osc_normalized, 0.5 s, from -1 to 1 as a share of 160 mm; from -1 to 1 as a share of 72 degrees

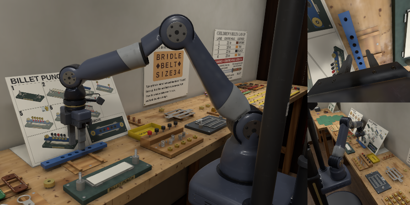R 472 365 58, -1 0 -100, -100 -2 1, 45. Base. Camera -239 779 413, 65 -72 -26, -74 -68 3

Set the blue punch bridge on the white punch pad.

[0.025, -0.001, -0.015, 0.000, 0.000, 0.000, 0.19, 0.000, 0.000, 0.000]
